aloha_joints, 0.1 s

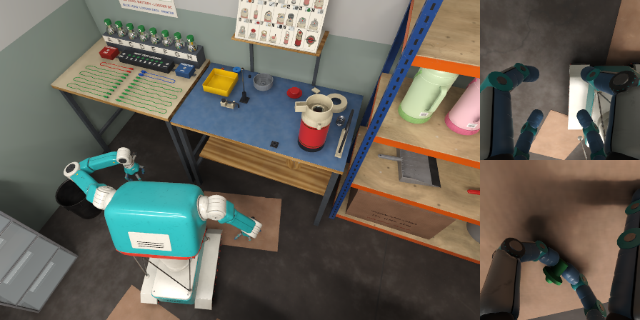R joints 22 36 -50 57 -145 32 10, 253 -390 4, 1 -1 -100, -92 -38 0, 8, tips 0 -11 111, 90 0 114, 0 10 110, -93 0 111. L joints 63 74 -32 141 -93 102 32, 377 269 534, 0 0 -100, 70 -71 0, 64, tips 0 39 123, 39 0 123, 0 -39 123, -39 0 123. Torso joints 35. Base. Camera -473 -535 2019, 56 11 -82, 10 -99 -6
[1.104, 1.285, -0.551, 2.463, -1.623, 1.783, 0.563, 0.51, 0.000, 0.039, 0.123, 0.039, 0.000, 0.123, 0.000, -0.039, 0.123, -0.039, 0.000, 0.123, 0.383, 0.635, -0.879, 0.996, -2.535, 0.562, 0.169, 0.06, 0.000, -0.011, 0.111, 0.090, 0.000, 0.114, 0.000, 0.010, 0.110, -0.093, 0.000, 0.111, 0.035, 0.000, 0.000, 0.000]

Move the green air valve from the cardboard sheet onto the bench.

[1.105, 1.285, -0.551, 2.464, -1.622, 1.783, 0.564, 0.51, 0.000, 0.039, 0.123, 0.039, 0.000, 0.123, 0.000, -0.039, 0.123, -0.039, 0.000, 0.123, 0.376, 0.644, -0.875, 1.020, -2.543, 0.574, 0.178, 0.00, 0.000, -0.008, 0.109, 0.087, 0.000, 0.116, 0.000, 0.007, 0.108, -0.089, 0.000, 0.115, 0.035, 0.000, 0.000, 0.000]
